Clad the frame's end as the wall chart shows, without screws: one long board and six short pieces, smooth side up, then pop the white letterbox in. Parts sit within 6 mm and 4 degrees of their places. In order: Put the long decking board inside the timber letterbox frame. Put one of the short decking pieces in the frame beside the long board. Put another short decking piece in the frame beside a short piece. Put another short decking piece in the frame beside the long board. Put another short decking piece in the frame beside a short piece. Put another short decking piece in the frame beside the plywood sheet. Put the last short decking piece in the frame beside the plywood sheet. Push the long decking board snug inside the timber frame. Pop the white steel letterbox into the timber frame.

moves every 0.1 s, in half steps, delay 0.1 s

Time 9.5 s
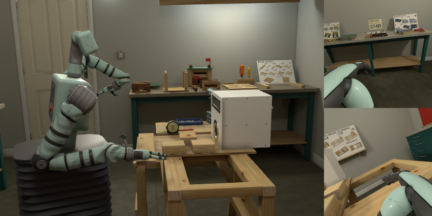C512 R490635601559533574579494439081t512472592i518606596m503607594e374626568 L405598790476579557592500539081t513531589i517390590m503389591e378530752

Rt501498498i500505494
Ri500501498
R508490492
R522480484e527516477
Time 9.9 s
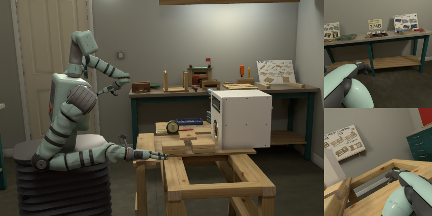C512 R491635601559533574579494439081t512469589i518611589m503611591e374626568 L405598790476579557592500539081t513531589i517390590m503389591e378530752

R540468474e551524452
R557458463e577528429
R569452458e597524413
R575450455e606516417
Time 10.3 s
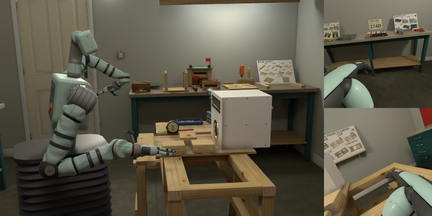C512 R501627595559533574579494439081t513469589i518610590m503611591e386631557 L405598790476579557592500539081t513531589i517390590m503389591e378530752

R575444455e604508435
R571438456e597500448 L498496498
R562434460e592492454
R555436465e584486461
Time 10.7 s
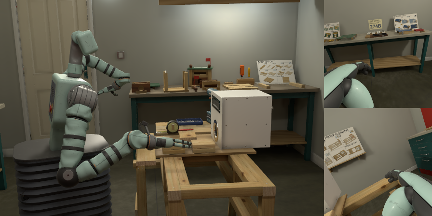C512 R517615586559533574579495439081t513469589i518610590m503611591e408632541 L405597790476579557592500539081t513531589i517390590m503389591e378530752

R543446472e568486470
R531460480e547488480
R517476487e526494491
Re511498498
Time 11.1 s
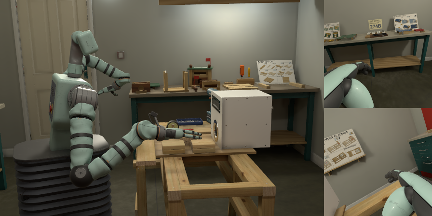C512 R526605581559533574579494439081t513469589i518610590m503611591e423629533 L405597790476579557592500539081t513531589i517390590m503389591e378530752

hold
hold
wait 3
R497496497
hold
